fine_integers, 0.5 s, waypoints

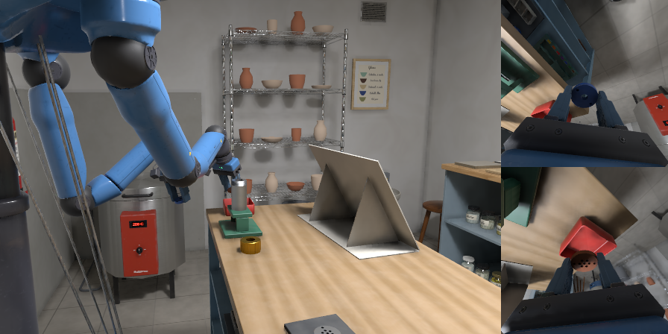R 657 116 104, 44 8 -90, -19 98 0, 46. L 468 185 89, 28 -3 -96, -20 98 -8, 46. Base. Camera -271 -897 414, 70 70 -17, 70 -71 -1
65687,11596,10432,-2532,26718,578,4636,46775,18499,8870,-3003,28413,-798,4628,0,0,0

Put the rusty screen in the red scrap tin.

69369,12891,7545,-2391,26662,617,3668,46708,18432,8756,-3005,28423,-790,3629,-5,-2,-2
